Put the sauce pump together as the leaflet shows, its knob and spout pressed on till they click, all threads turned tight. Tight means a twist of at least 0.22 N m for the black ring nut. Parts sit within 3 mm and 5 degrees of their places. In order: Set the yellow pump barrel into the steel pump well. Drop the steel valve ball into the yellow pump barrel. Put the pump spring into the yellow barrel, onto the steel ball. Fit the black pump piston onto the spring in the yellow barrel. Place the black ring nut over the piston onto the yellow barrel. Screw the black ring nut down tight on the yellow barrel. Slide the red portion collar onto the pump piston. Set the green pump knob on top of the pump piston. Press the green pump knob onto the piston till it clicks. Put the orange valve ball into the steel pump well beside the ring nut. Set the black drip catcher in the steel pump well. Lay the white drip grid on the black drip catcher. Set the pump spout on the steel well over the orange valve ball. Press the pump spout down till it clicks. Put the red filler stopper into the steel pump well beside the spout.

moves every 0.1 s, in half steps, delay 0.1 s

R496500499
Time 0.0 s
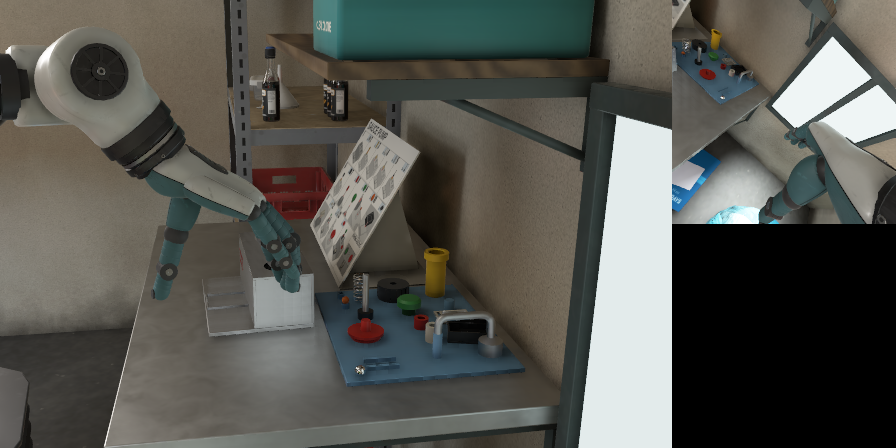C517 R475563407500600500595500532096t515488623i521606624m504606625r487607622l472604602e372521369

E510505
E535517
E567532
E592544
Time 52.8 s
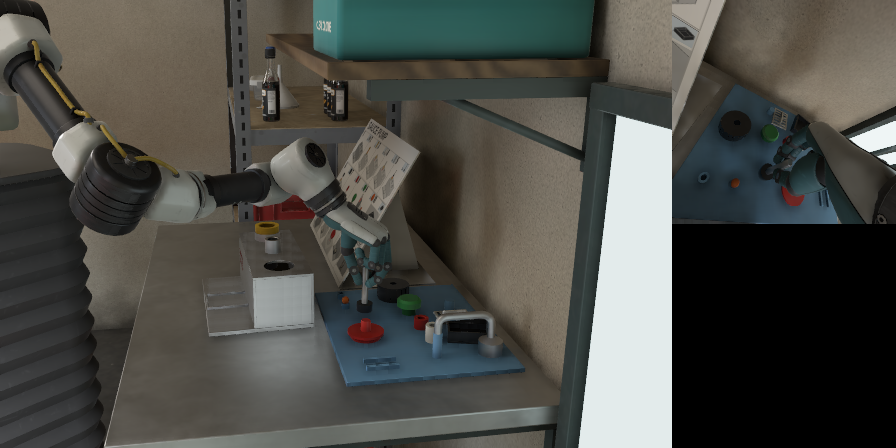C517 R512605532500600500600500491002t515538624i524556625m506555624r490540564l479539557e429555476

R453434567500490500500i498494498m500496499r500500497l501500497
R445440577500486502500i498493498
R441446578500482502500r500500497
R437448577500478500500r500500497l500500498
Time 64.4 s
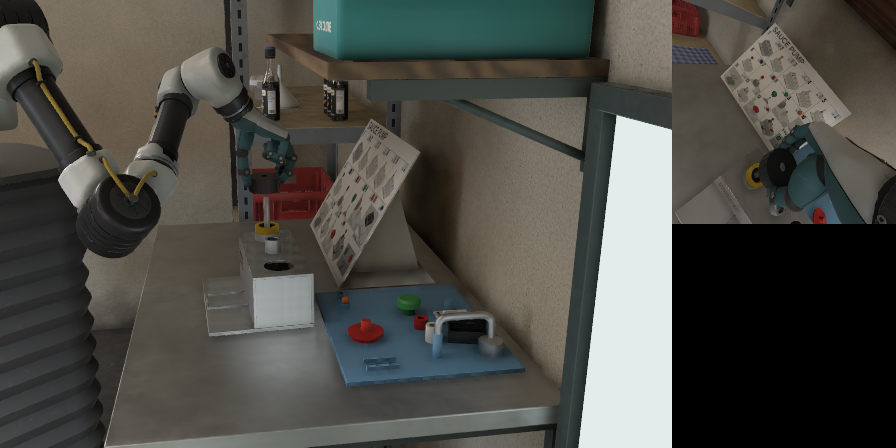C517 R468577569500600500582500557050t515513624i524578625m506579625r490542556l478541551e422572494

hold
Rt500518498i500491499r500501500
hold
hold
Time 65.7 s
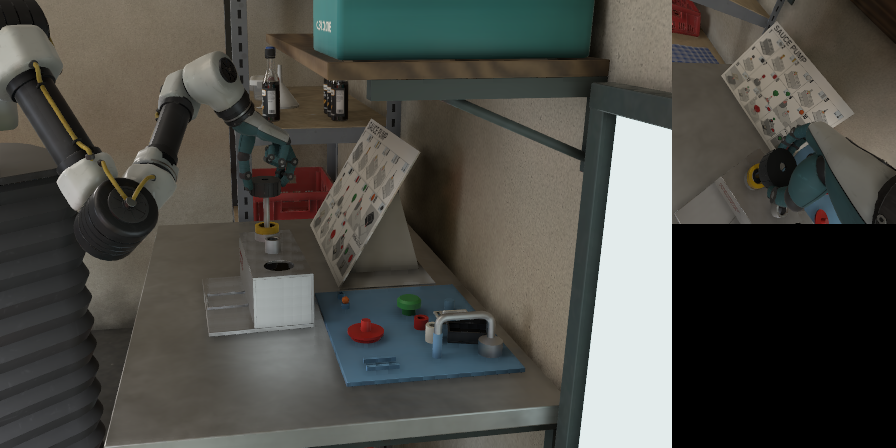C517 R469578570500600500582500557050t514513624i524578625m506579625r490543556l478541551e421574495

R499526504
R498540502
R498550502t502519497
R498556502
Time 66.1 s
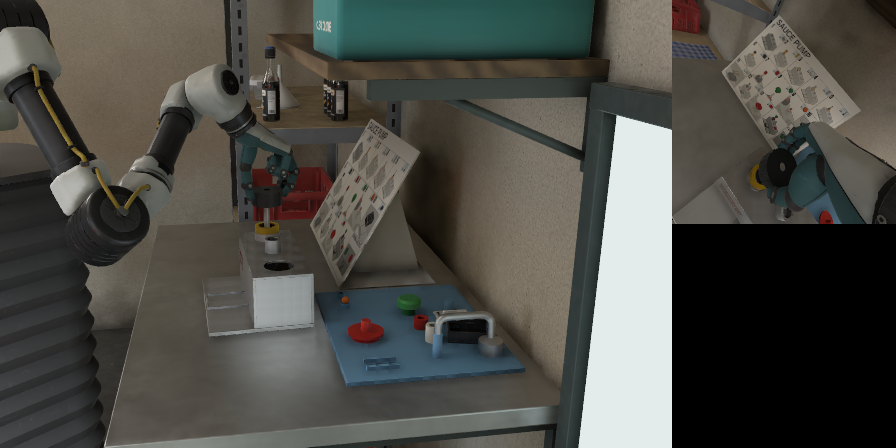C517 R469587570500600500582500557050t514513624i524578625m506579625r490543556l478541551e415578496

R497554503
R497540503
R498526502
R498512502500500498500
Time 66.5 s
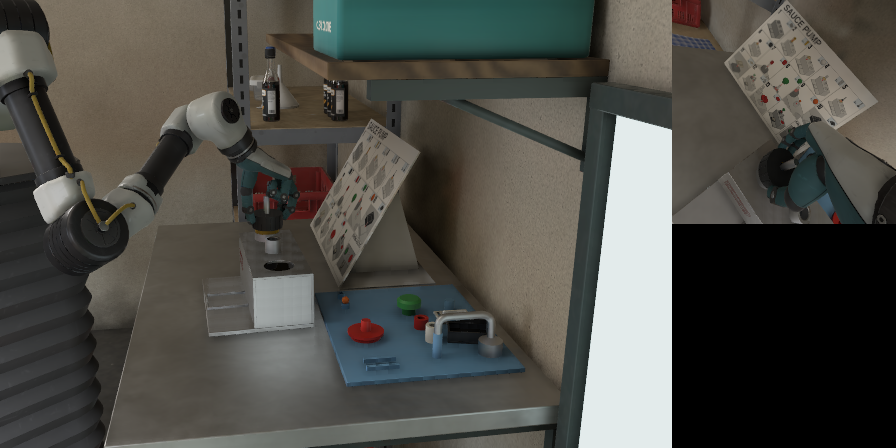C517 R469596570500600500582500557050t514513624i524578625m506579625r490543556l478541551e408582497

R498504502
hold
hold
R500500502500534500500
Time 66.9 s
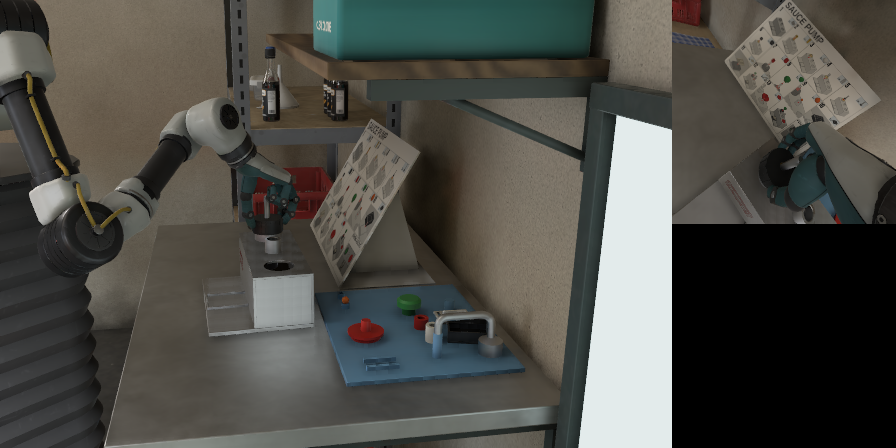C517 R469596570500600500582500557050t514514624i524578625m506579625r490543556l478541551e407582497

R500500502500568500500
R497500507500588500500
R497498507498592500500
R499498504498592500500t504519498i498493499
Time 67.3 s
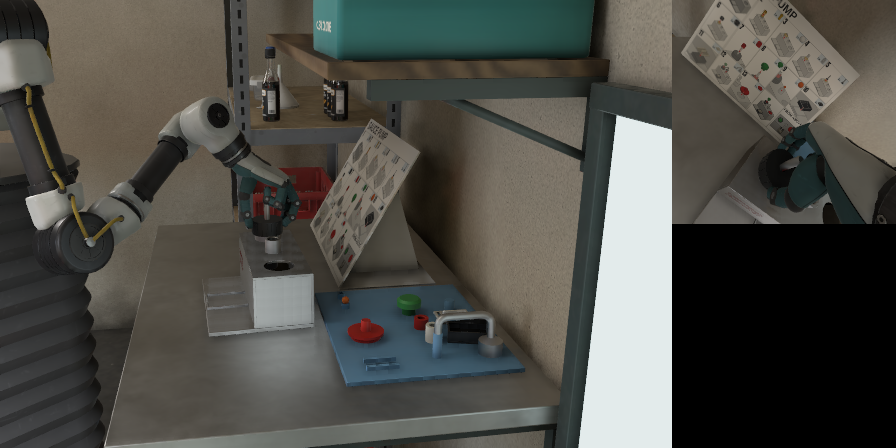C517 R469596570500600500599500515049t512513624i525577625m506578625r490543556l478541551e394590523

R499498504500592500500t505516498i498494499m500494499
R499496504500592500500t502506500i500498500m500497500
R497496505500590502500t500499500i501501500m500501500
R495500505500564502500t500497500i501502500m500503500
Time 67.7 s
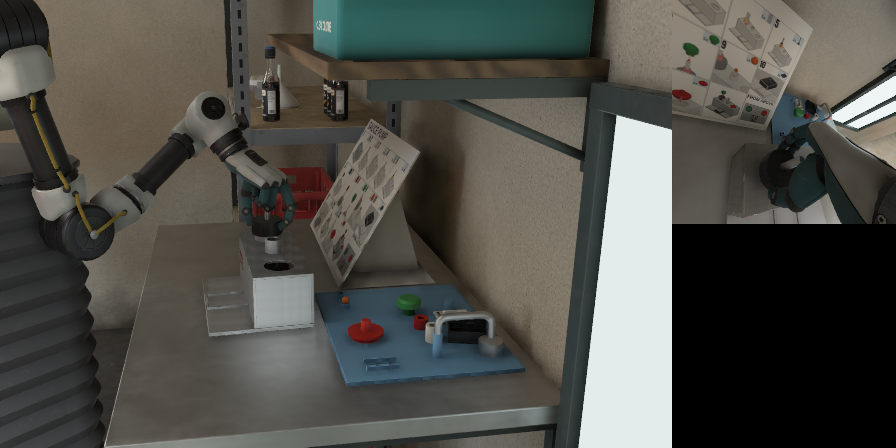C517 R469596570501600500589499454051t512512624i524578625m505579625r490543556l478541551e393588541

R493506504500526500500t500495500i500504500m500504500
R492506500498468500500t501494500i499508500m500505500r500499504l501498502
R493500497500418502500t502497500i499508500m501505500l501498505
R497496497500392502500i499505500r500497504l500499504
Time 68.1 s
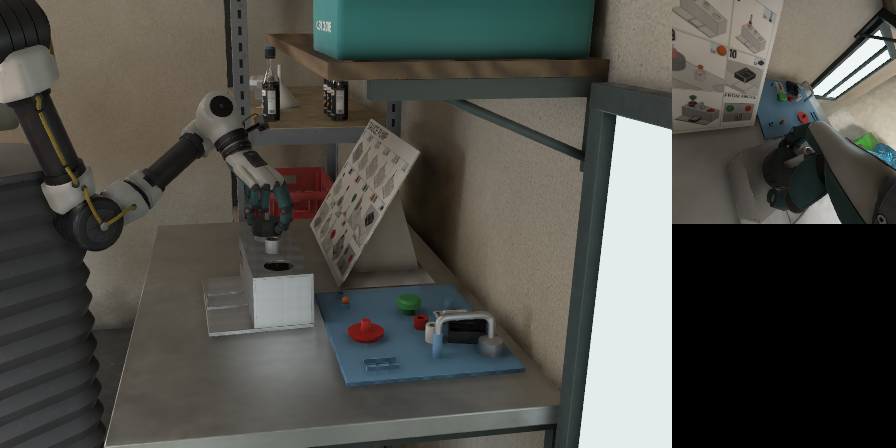C517 R469598571500600499588500452062t513507624i524584625m505585625r490542558l479540552e391589538

R498494498500388500500i500501500m501501500r500499505l500499503
R500496500500394498500i500498500m500499500r500499505l500500502
R500496502502400500500
R498496502502406500500l501500502
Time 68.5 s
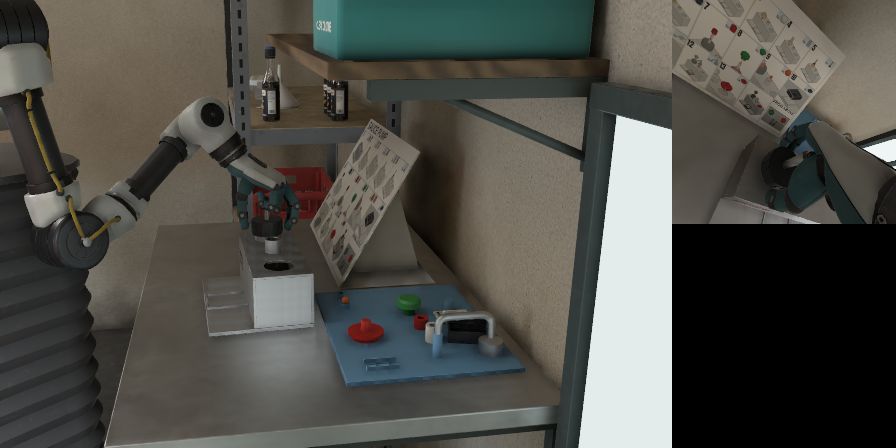C517 R469598570501600499595500532064t514507624i524586625m506586625r490540565l478539556e398589512

R497496503500412500500r500500501
R495496503500416502500r500500501l500500502
R497496503500418502500l500500502
R497496503500414502500
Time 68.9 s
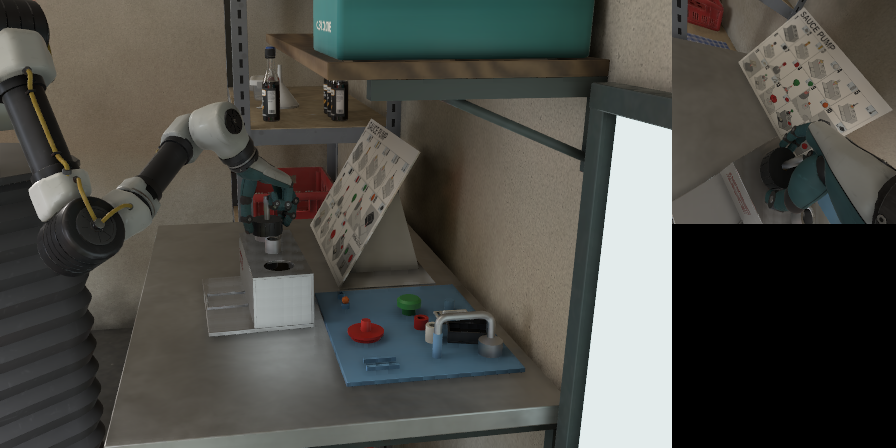C517 R468597570501600499565500576064t514507624i524586625m506586625r490540566l478539558e417570483

R498498502500412502500
R501498504500414502500
R503498503500416502500
R503496503500414502500
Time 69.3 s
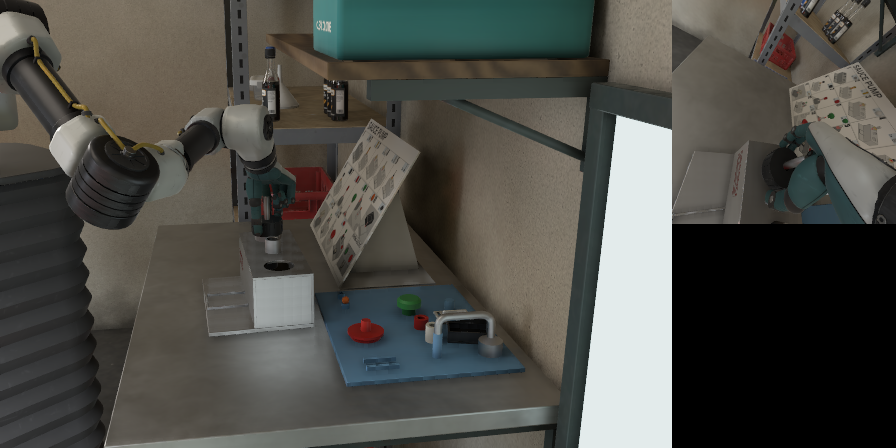C517 R468598570501600499510501599064t514507624i524586625m506586625r490540566l478539559e431552477

R502494502500408502500
R498494502502406502500t501505500i500495500m500495500
R498496502502398502500
R497498503500394500500t501505500i500495500m500495500
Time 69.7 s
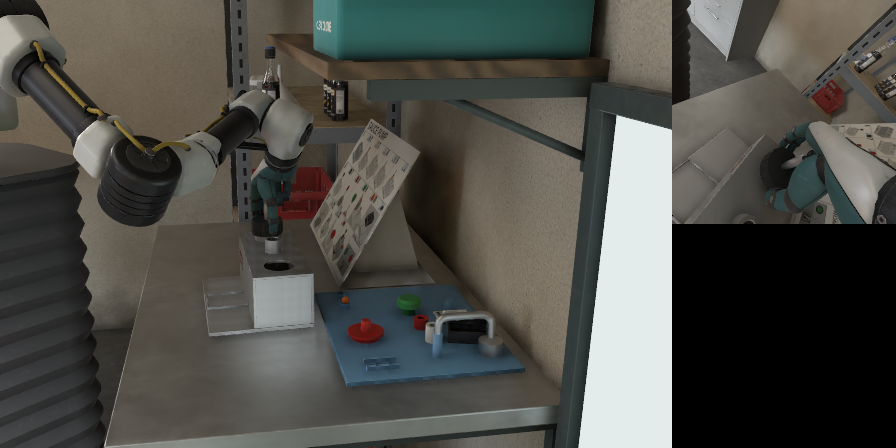C517 R469598570501600500441500581057t515510624i524582625m506583625r490540566l478539559e435561493

R497496505498422500500t500505500i500495500m500495500
R497496503498464500500t499500500i500495500m500495500
R498498500498522500500i500495500m500495500
R498498498498574498500i499500500m500495500
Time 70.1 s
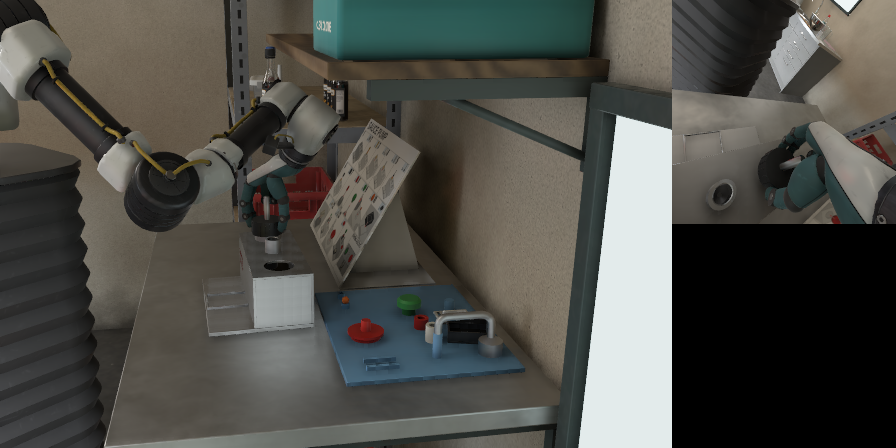C517 R468598571500600500418500557053t516510624i524578625m506578625r490540566l478539559e435566504

R499498496500600498500i500501500m500495500
R499498496500606498500t501504500i500498500m500499500
R498498498500602500500t502510500i500494500m500496499r500500498l501500499
R498498500502596500500t502516499i499491499m500492498r500500497l501500497
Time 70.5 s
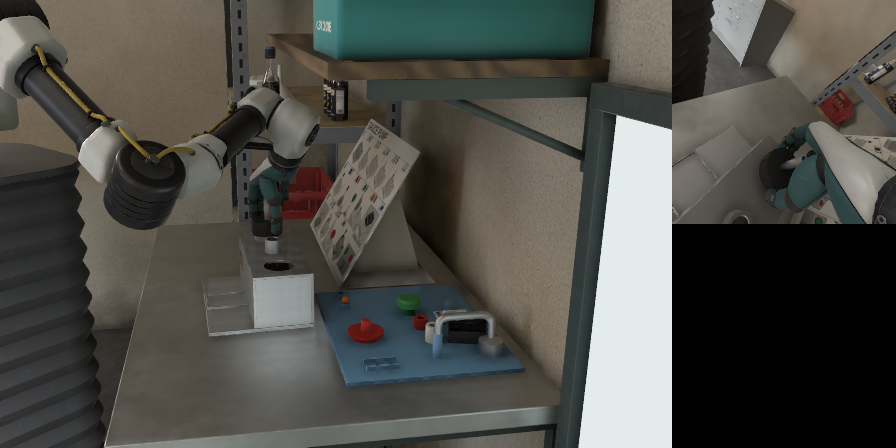C517 R468598570500600499469501595053t514510624i524578626m506578626r490540566l478539559e433555481

R498498502502590500500t502518498i499490498m500489497
R497498503502586498500t501518498i499489498m500487497r500500497
R497496503502588498500r500500497l501500498
R496496501500590498500l501501498
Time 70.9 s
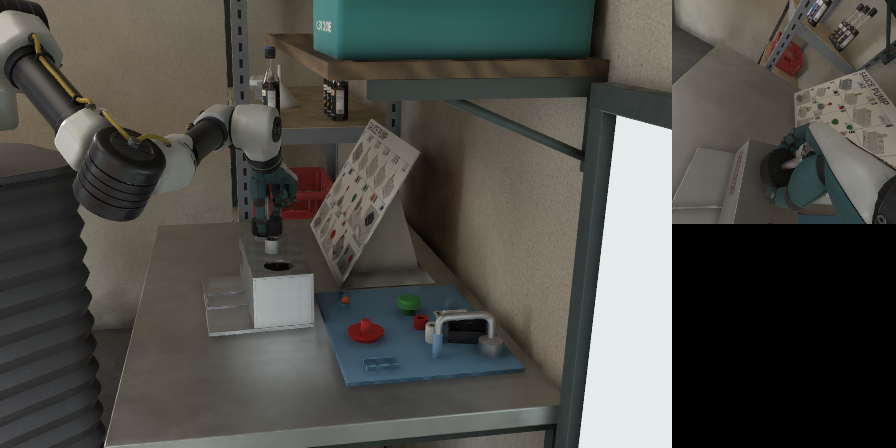C517 R469598570500600500537500593050t513512624i524576625m507578626r490540562l479539556e425558476

R498496500500590498500t503517498r500500497l500501498
R498496500500588498500l500500498
R498496500500588498500r500501497l500500498
R496496501500590498500
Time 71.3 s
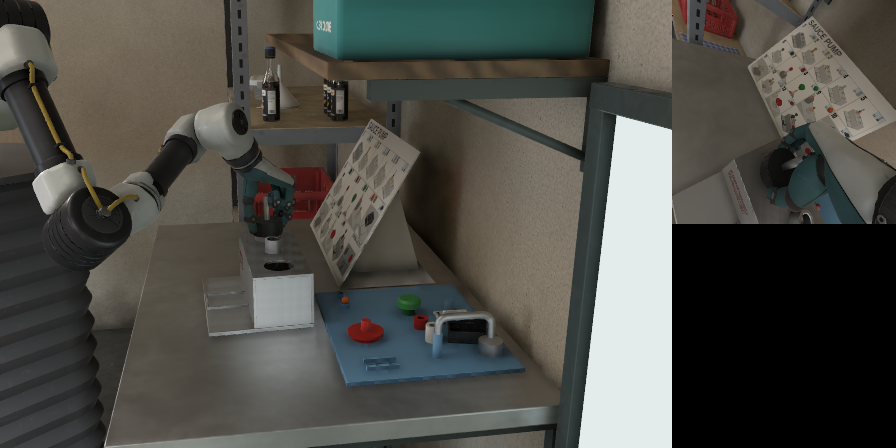C517 R469598570500600500579500561050t514512624i524576625m507578626r490540560l479540554e406583498

R494496501500594500500
R494496501500602500500m499488497r500501498l500501499
R494496501498612500500t503515499i499491499m499489498
R492496502498616498500t501506500i499496500m500495499r500500499
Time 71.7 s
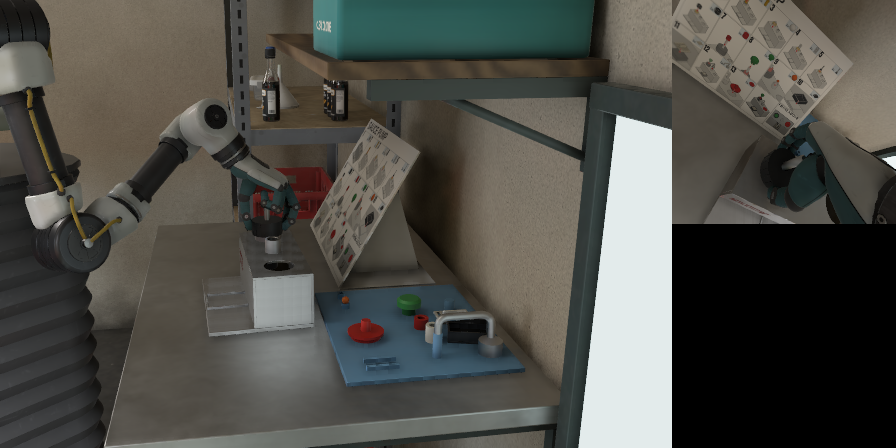C517 R469598570499600501600501499050t514513624i524577625m506578626r490541557l479540552e392590529

R492496502498614498500t500499500i500501500m501500500r500499501l500499501
R492496502498584498500t500496500i500502500m501502500l500499501
Rt500494500i500503500m500503500r500500501
R496496499500476500500t501494500i499506499m499505499r500500503l500500502
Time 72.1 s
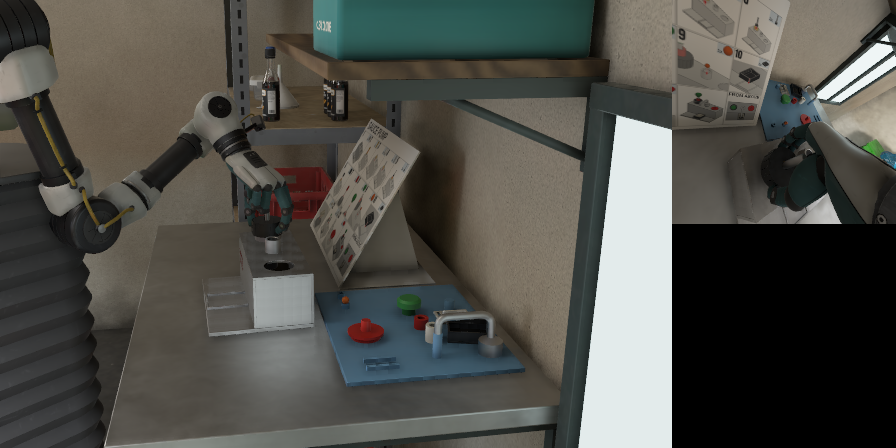C517 R469598570500600500579500439055t514511624i525581626m507583626r490540558l478540553e393588543

R496496499500424500500t501497500i499506499m499504499r500500504l500500503
R497496497500394500500r500499504
R498496498500388500500i500501500m500500499r500498503
R500496500500392498500m500499500r500499503l500500502
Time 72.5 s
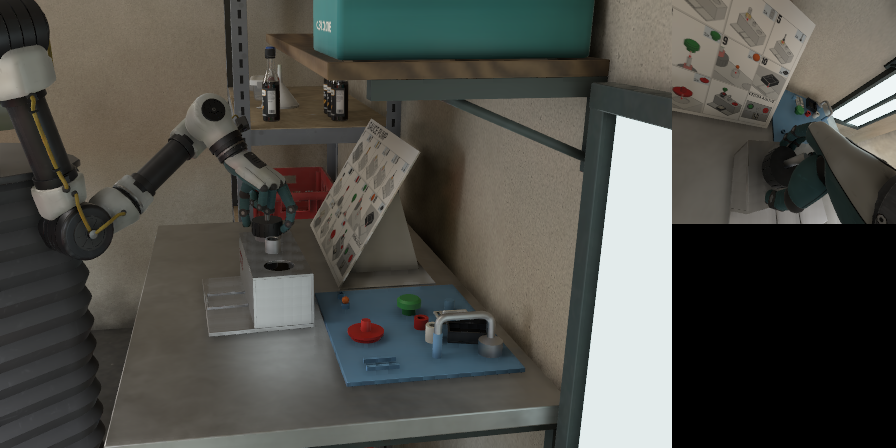C517 R468598570499600499600501496065t514507625i524587625m506587625r491540562l478540556e392591527

R500496500502400498500
R498496502502406500500
R497496503500414502500r500501502l501499503
R497496503500416502500
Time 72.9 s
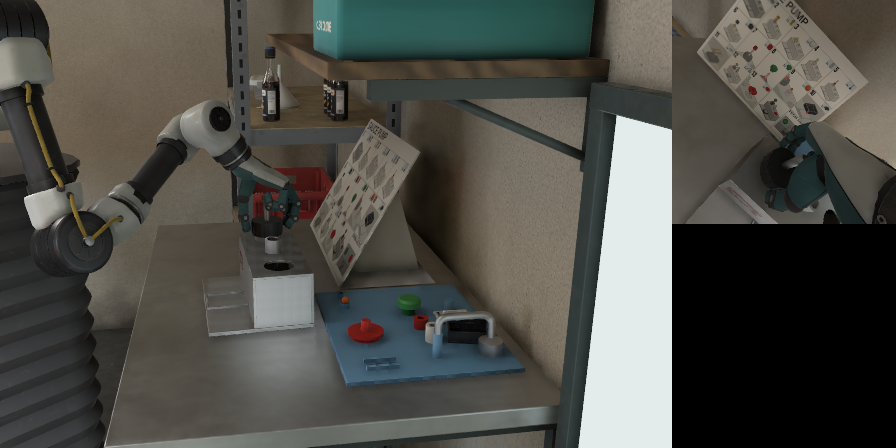C517 R469598570501600499585500553064t515507624i524586625m506586625r490539564l478540557e407582497

R497496503500416502500l501500502
R498498502502414502500
R498498502502412502500
R500496502500416502500
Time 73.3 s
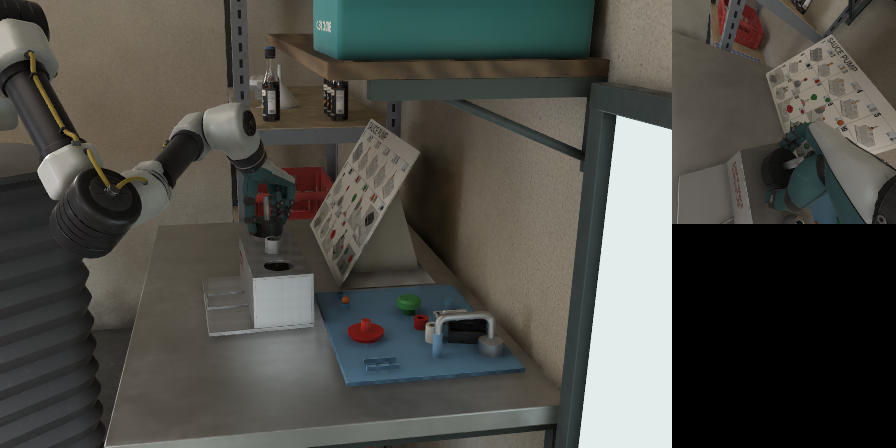C517 R468598570500600499540501592064t515507625i524586625m506586625r490540566l479539560e426557476

R502496502500416500500
R503496503500416500500
R502496502500410502500
R498496502500406502500t500503500i500496500m500496500
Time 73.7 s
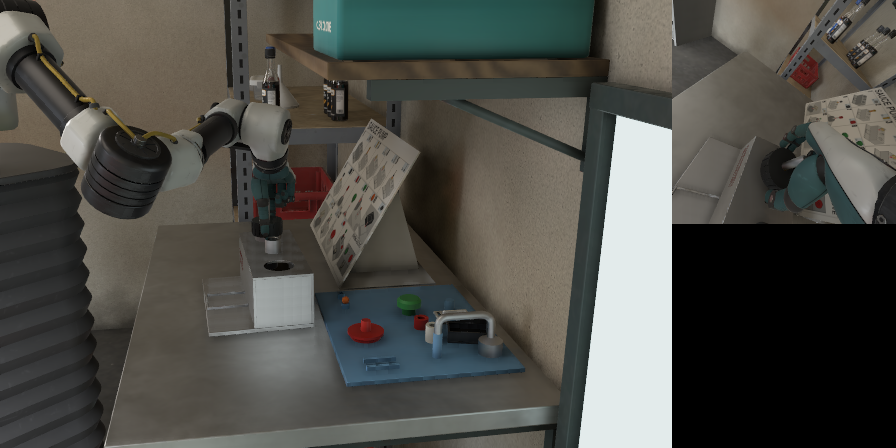C517 R468598570500600499474501596064t515507624i524586625m506586625r490540566l479539560e433555482

R498496502502400502500t500504500i500494500m500495500
R497498505500394500500t500504500m500495500
R497496505500416500500t500504500i500495500m500495500
R497496503498458500500t500499500i500495500m500495500
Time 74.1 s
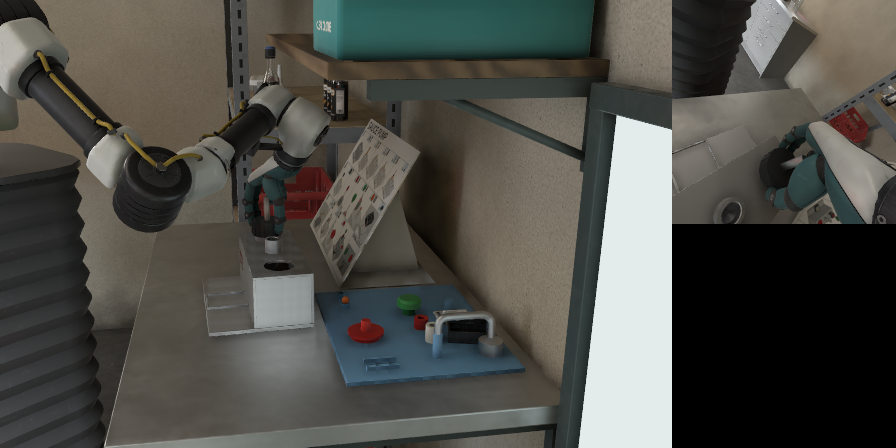C517 R468598570500600501420500560056t515510625i524580625m506581625r490540566l479539560e435566504

R498498498498516500500i500495500m500495500
R500498498498570500500i500495500m500495500
R499498496500598498500i500501500m500495500
R499498496500604498500t500501500i499500500m500499500
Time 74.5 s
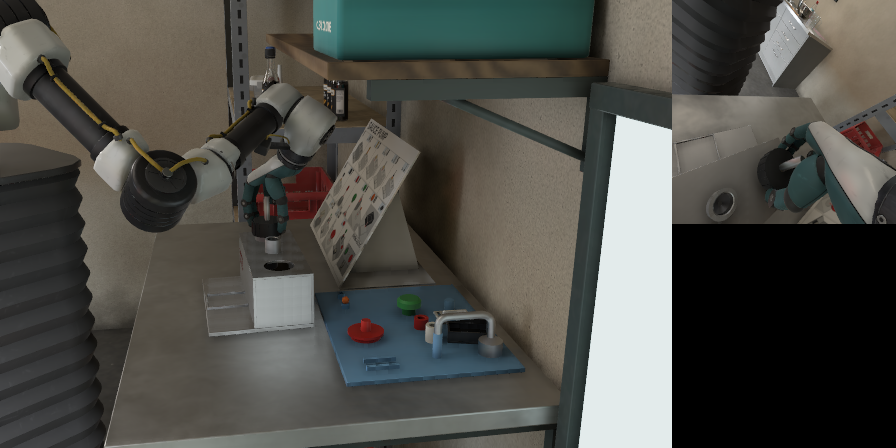C517 R468598570500600499437500578053t515508625i524577625m506576626r490540566l479539560e434561492

R500498498500602498500t501508500i499496500m500496499r500500499l500500499
R500498500500596500500t501515499i499492499m500492497r500500497l500500497
R498498502502590500500t501518498i499490499m500489497
R498498502502588498500t501516498r500500497
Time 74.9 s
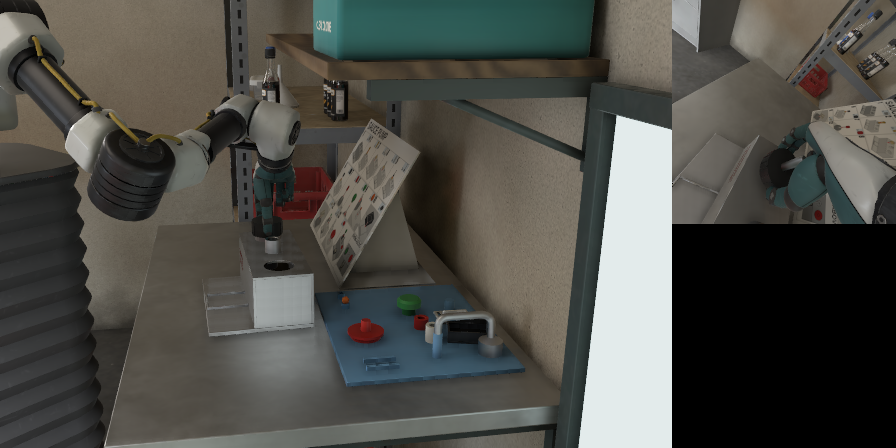C517 R468598570500600499507501600050t515512625i524577625m507578626r491540564l479540557e431552476

R497496503502590498500t501517498i499489498m499487497r500500497l501501498
R498496500502590498500l501501498
R498496500500588498500r500500497l501501498
R498496500500588498500t502516498r499500497l500500498
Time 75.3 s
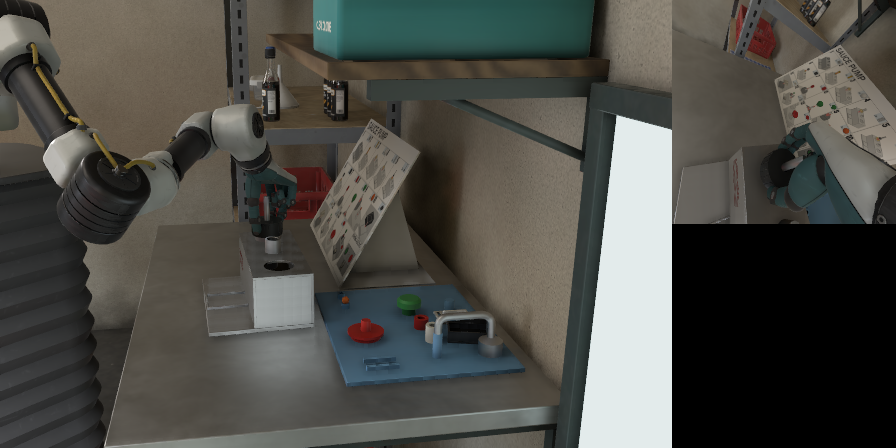C517 R469598570500600500562500578050t514512624i524576625m506578626r491540561l479540555e416571483

R498496500500588498500
R498496500500590498500t502517498r500501497l500500498
R496496501498592500500
R494496499498600500500
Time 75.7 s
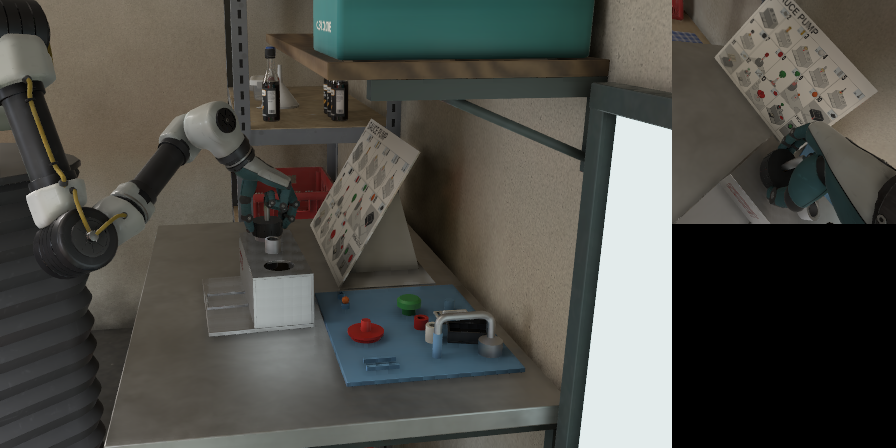C517 R469598570500600500596500528050t514512624i524576625m506577626r491541557l479541553e397589513

R494496499498610500500t503517498r499501499l500501499
R492496500498616498500
R492496502498618498500
R492494502498586498500r500502499l500501499
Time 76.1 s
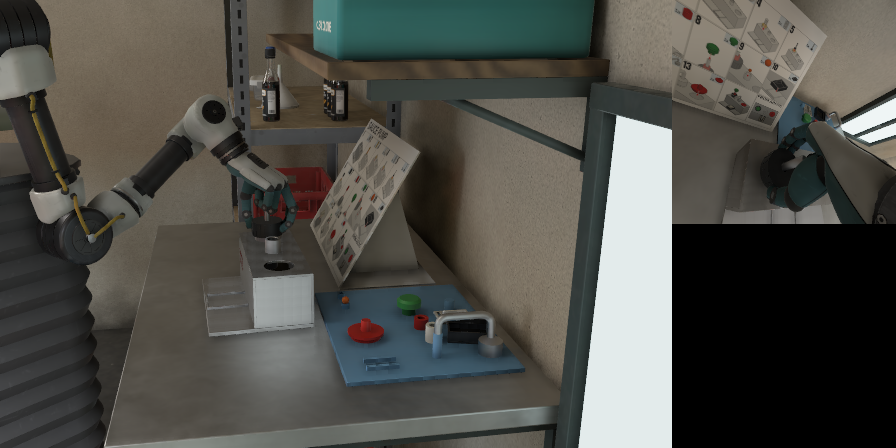C517 R469598570500600500589500453049t515513624i524577625m506578626r490541557l478542552e392589539

R493494504500544498500
hold
hold
R493494504500498500500t502513499i499489499m500487497
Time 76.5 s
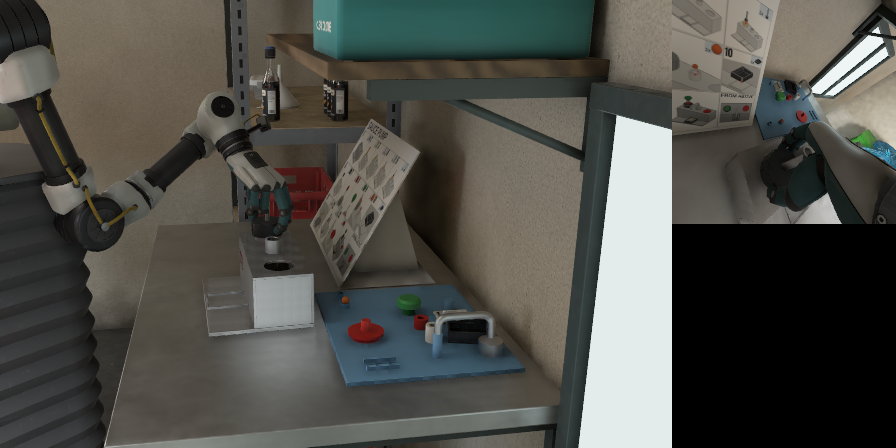C517 R469598570500600500578500438049t515514624i524578625m506579626r490543556l478542551e393588543

R493494504500496500500t500506500i499495500m500494499
R495496503500496500500t500499500i500500499m500501500
R494496501500490500500t499497500i500502500m500502500
R496496501500456500500t499495500i500503500m500503500
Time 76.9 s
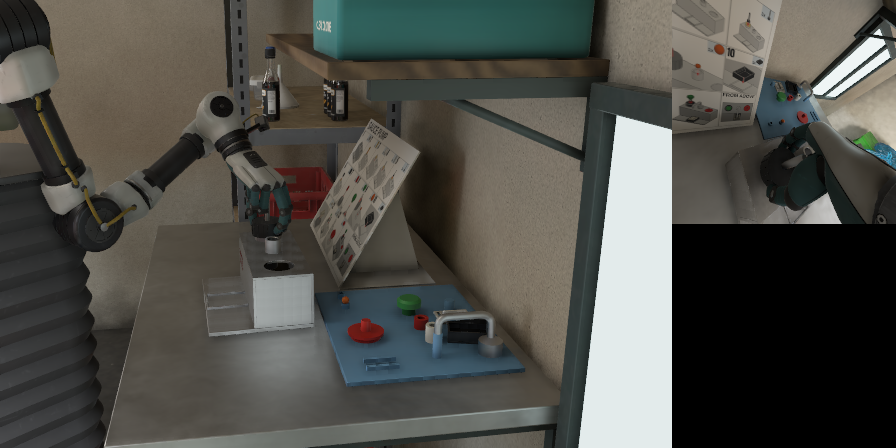C517 R469598570500600500581500441053t515513625i524581625m506582626r490543556l478542551e393588543

R498496500500418500500t500493500i500506500m500506499r500499502l500499501
R498496498500396500500t500496500r500498506l501498505
R498496498500392500500r500499504l501497505
R498496498500398498500i500501500m500500499r500497505l500499504
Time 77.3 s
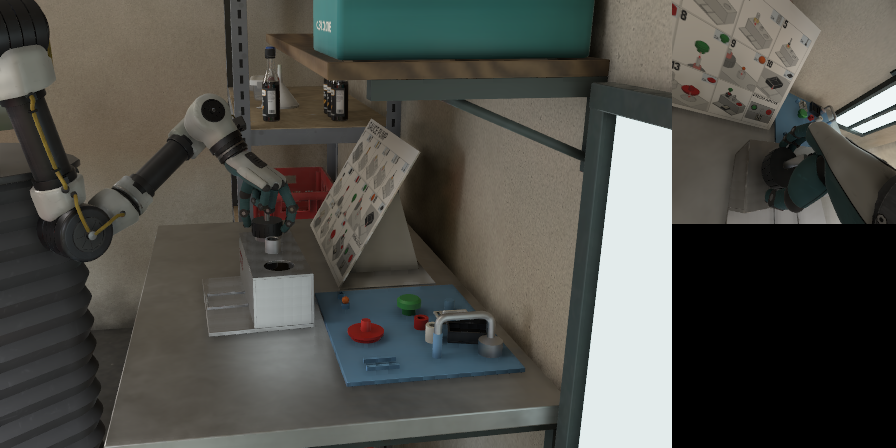C517 R469598570500600499600500502064t515507625i524586625m506587626r490541560l479540555e393590525

R500496500502402498500r500498504l500500503
R498496500502406500500i500499500l500500503
R496496501500412502500l500500502
R497498503500416502500r500500502
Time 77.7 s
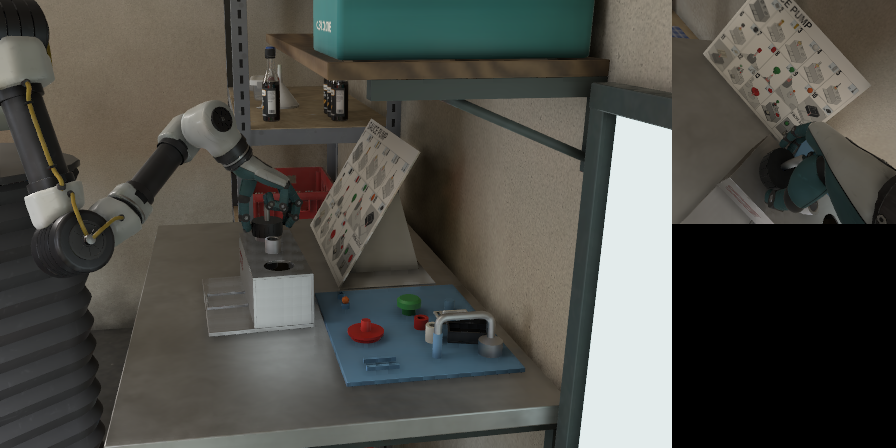C517 R469598570501600499583500556064t515507625i524586625m506586625r490539564l478540558e408580494

R497498503500416502500r500501501l500500501
R498496502500414502500r500501501
R498496502500414502500r500501501l501499501
R501496504502414502500
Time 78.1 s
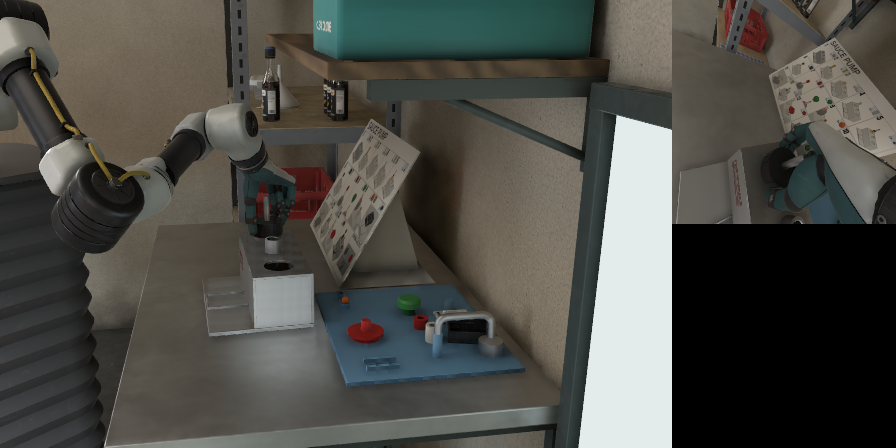C517 R468598570500600499529501596064t515507625i524586625m506586625r490540565l478540559e427555475

R503498503502416502500
R504496501500414500500
R500496502500410500500t500502500i500497500m500498500
R498496502500404502500t500504500i500495500m500495500
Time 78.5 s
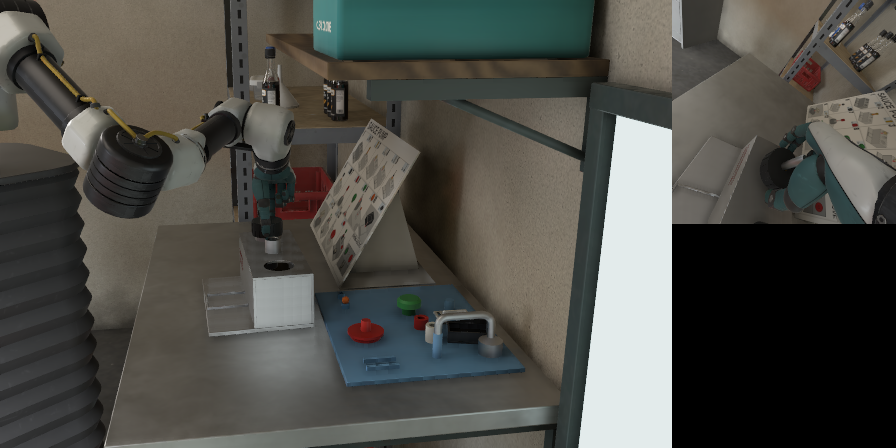C517 R469598570501600499478501597064t515507625i524586625m506586625r490540566l479539560e434555483

R499496504500398502500t500504500i500495500
R497496505500420502500t500504500i500495500m500495500
R497496503500458500500t500504500i500495500m500495500
R498498498498516498500t500499500i500495500
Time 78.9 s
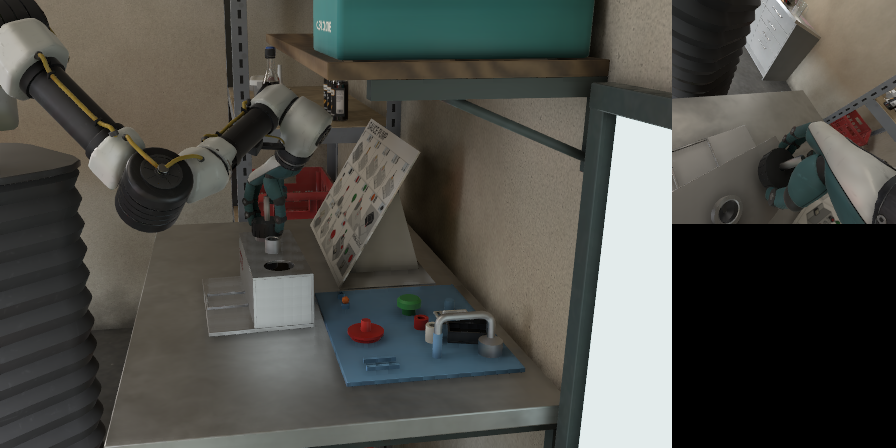C517 R468597570500600500427500568055t515510625i524580625m506581625r490540566l479539560e435564501

R500498498498568498500i500495500m500496500
R499498496500594498500i499500500m500496500
R498498498500598498500t500501500i499499500m501500500
R500498500500594500500t500508499i499496499m500497499r500500499l500500499
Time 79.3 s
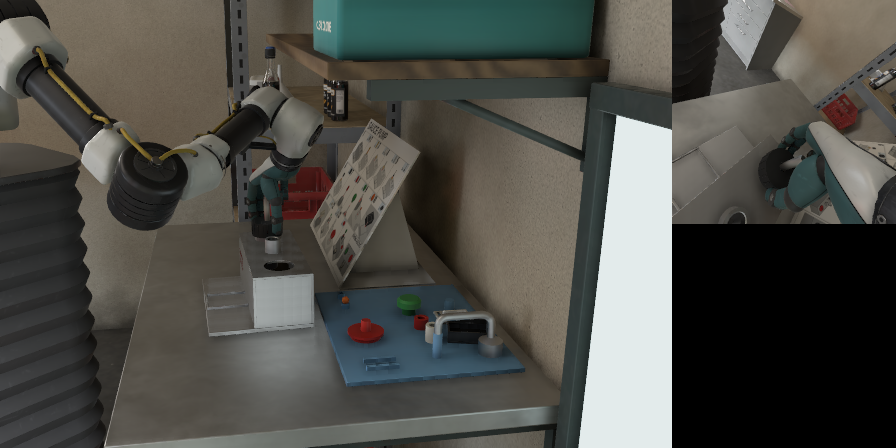C517 R468598570500600499463501593054t515509625i524578626m506578625r490540566l479539560e433556483

R500498502502590500500t501514499i499492499m500493499r500500497l500500497
R500498502502586498500t501517498i499490499m500490498l501500497
R498496502502586498500r500500497
R498498502502586498500t500517498i499489499m500489498r500500497l501501497
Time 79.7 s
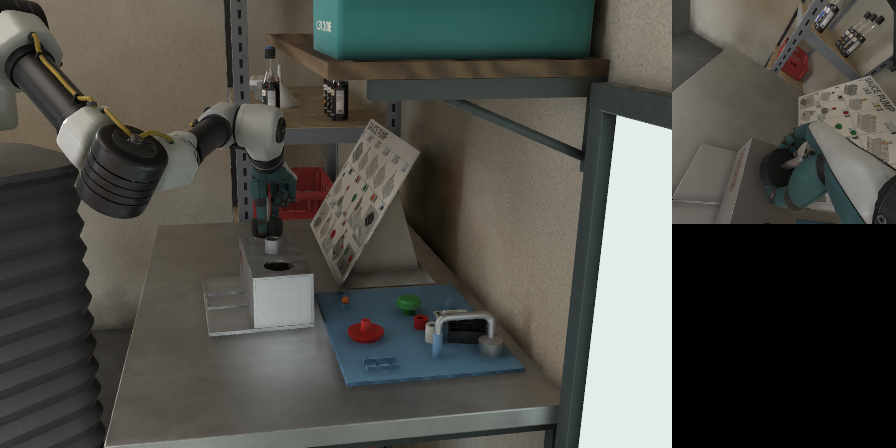C517 R468598570500600499523501597050t515513624i524577625m507579625r490540563l479539557e427555475

R498498500500584498500
R498496500500584498500t501517498r500500497
R498496502500582498500r500500497l500500498
R498498500500582500500
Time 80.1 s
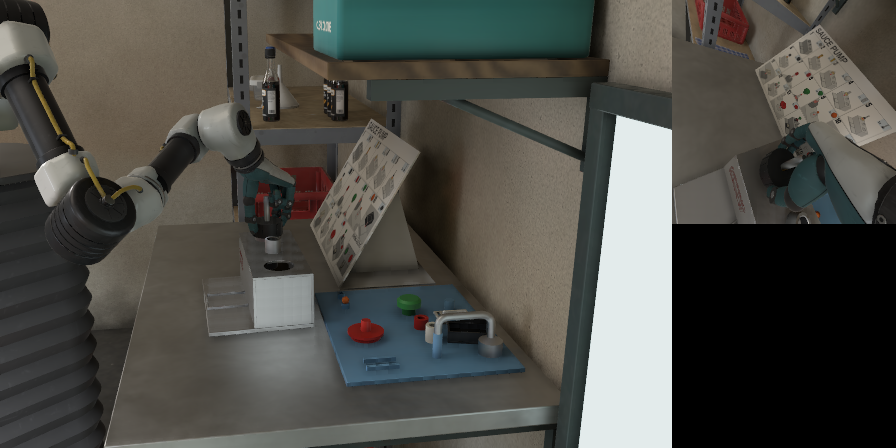C517 R469598570500600500574500568050t515513624i524577626m507579626r490540560l479540554e409580493

R498498500498588500500
R498498500498596500500m499489497r499501498l500501498
R496498501498606500500t500508499i499495499m499494499r500500499l500500499
R496498501498610500500t499500500i500499500m501500500r500500501l500500501
